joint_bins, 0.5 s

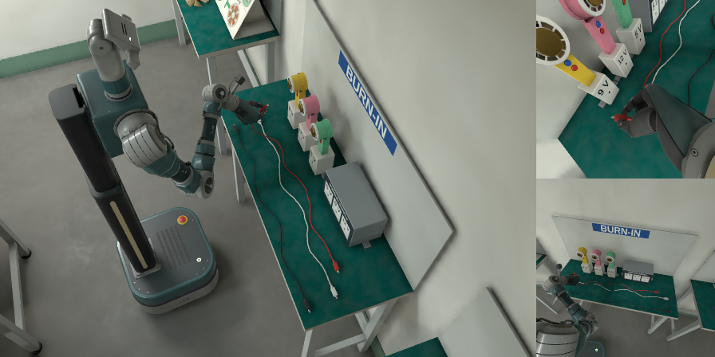R joints 19 -1 -49 105 -30 -98 144, 529 71 886, 71 39 -58, 21 -91 -35, 1, tips 15 35 125, 16 58 126, 6 45 62, -10 43 56, -22 42 51. Torso joints 711. Base. Camera 21 -1095 2396, 22 49 -84, 91 -42 0

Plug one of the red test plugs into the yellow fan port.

164 127 117 86 156 80 190 0 128 129 128 128 128 128 128 128 128 128 128 128 128 128 128 128 128 128 128
